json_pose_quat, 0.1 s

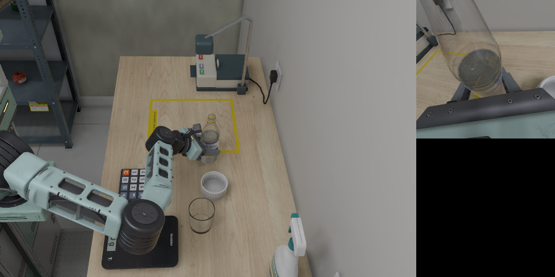R 776 143 65, 77 36 -52, 43 -90 0, 59. Camera 661 -760 1107, 7 67 -74, 100 -6 5
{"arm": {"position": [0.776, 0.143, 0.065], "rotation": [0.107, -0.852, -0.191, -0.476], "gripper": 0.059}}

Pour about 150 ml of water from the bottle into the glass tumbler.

{"arm": {"rotation": [0.107, -0.851, -0.192, -0.476], "gripper": 0.054}}
